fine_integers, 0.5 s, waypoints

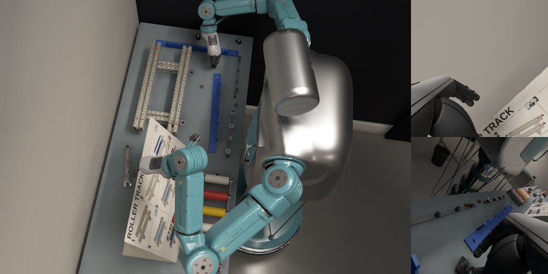R 312 -413 825, 0 0 -100, -34 94 0, 8, tips 15 30 124, 15 64 126, 7 43 74. L 419 236 1142, 0 0 -100, -100 0 0, 96, tips 15 12 123, 21 -106 124, 4 -106 125. Base. Camera 262 657 2365, 2 -42 -91, -99 -14 4
31248,-41266,82476,-5375,30947,-60,847,1513,3009,12390,1534,6371,12559,661,4341,7437,41899,23585,114239,22213,-22213,4,9600,1523,1199,12310,2117,-10568,12423,411,-10622,12529,0,0,0

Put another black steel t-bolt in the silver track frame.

31112,-41160,80924,-5251,30966,-46,685,1513,3109,12490,1534,6071,12559,658,4346,7453,41923,23595,114222,22213,-22212,-4,9600,1523,1199,12310,2117,-10567,12424,411,-10620,12530,-15,-17,0
